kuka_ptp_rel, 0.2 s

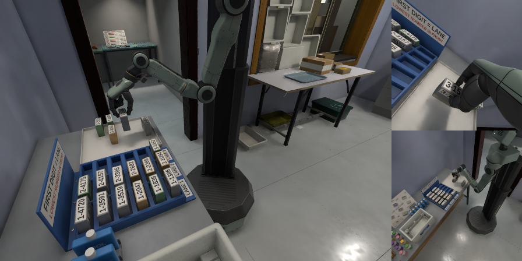R joints 70 10 117 6 -90 -9, 297 -480 176, 0 -1 -100, 51 -86 1, 16, tips 20 32 148, 21 80 150, 8 54 75, -13 52 68. Torso joints 730. Base. Camera 1047 -25 587, -84 -12 -54, -13 99 -1

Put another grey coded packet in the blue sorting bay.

PTP_REL {A1 -6.07, A2 -1.93, A3 2.74, A4 -3.07, A5 -0.32, A6 4.41}
GRIP(0.7)
